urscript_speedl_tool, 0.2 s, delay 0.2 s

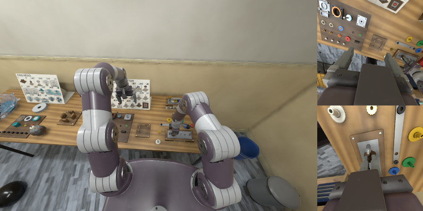R 124 798 385, 0 100 1, 5 -1 100, 11. L -216 556 504, 0 100 0, 100 0 9, 94. Base. Camera 861, 0 77 64, 100 0 0

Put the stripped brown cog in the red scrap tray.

speedl(in_tool([-0.003, 0.002, -0.128, 0.00, 0.00, 0.00]), a=5) # right
rq_move(255) # right
speedl(in_tool([0.000, 0.000, 0.000, 0.00, 0.00, 0.00]), a=5) # left
rq_move(0) # left
set_base([0.000, 0.000, 0.00])
